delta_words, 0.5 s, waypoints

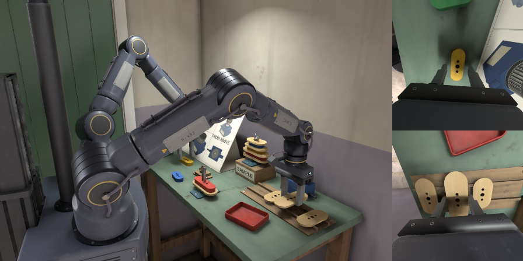R 292 481 821, 0 100 0, -52 0 86, 49. L -58 491 1226, 0 100 0, 81 0 58, 50. Base. Camera 528, -1 29 96, 100 2 0

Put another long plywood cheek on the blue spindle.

R left 82 up 81 away 39 ccw 27 close 10 L right 0 B500500500
